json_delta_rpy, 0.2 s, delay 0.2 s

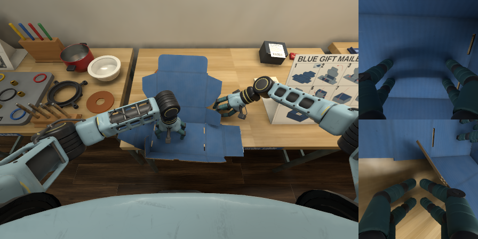R 501 -184 29, 3 64 -77, 4 77 64, 4, tips 19 -11 131, 19 10 130, -19 11 131, -19 -11 131. L 395 31 16, 0 0 -100, 5 100 0, 84, tips 19 52 131, 19 -48 131, -19 -49 131, -19 51 131. Base. Head 0 60. Camera 115 -4 632, 49 0 -87, -1 -100 0

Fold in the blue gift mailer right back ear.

{"right": {"position": {"x": -19.7, "y": 11.5, "z": -0.2}, "rotation": {"roll": -0.1, "pitch": -0.1, "yaw": -1.7}, "grip": 0.06, "index": {"index_x": 0.0, "index_y": 0.9, "index_z": 0.8}}, "left": {"position": {"x": 0.3, "y": 0.0, "z": -0.4}, "grip": 0.54, "thumb": {"thumb_x": 0.0, "thumb_y": 5.1, "thumb_z": -0.7}, "index": {"index_x": 0.0, "index_y": -7.7, "index_z": -0.5}, "middle": {"middle_x": 0.0, "middle_y": -7.3, "middle_z": -0.6}, "ring": {"ring_x": 0.0, "ring_y": 6.7, "ring_z": -0.6}}}
